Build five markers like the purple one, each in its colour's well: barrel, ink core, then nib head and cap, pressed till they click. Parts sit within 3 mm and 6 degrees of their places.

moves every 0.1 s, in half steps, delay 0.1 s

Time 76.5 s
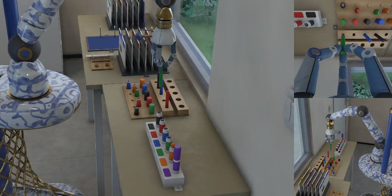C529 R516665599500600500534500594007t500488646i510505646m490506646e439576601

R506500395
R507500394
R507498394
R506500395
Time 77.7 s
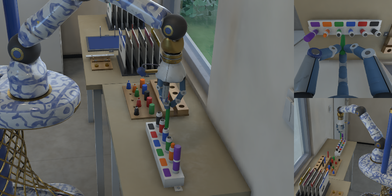C529 R519667532499600500534500594007t500487646i510505646m490506646e451586574

R501528488
R500516500
hold
hold
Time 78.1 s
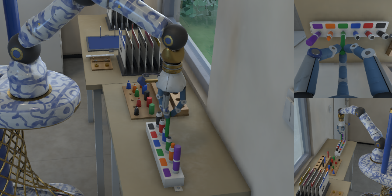C529 R519671529499600500534500594007t500487646i510505646m490506646e453589571

hold
R508500502
R515500503
R511504503
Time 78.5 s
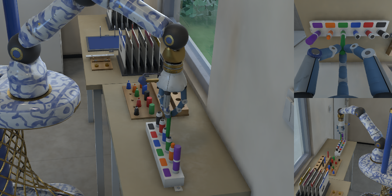C529 R521671529499600500534500594007t500487646i510505646m490506646e454590571

R504506503i485493491m513489491
R500508500
R500510500
R500510500
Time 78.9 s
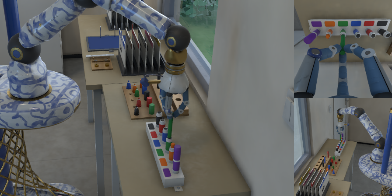C529 R522673529499600500534500594007t500487646i509505646m490505646e455591571

R500510500
hold
hold
hold
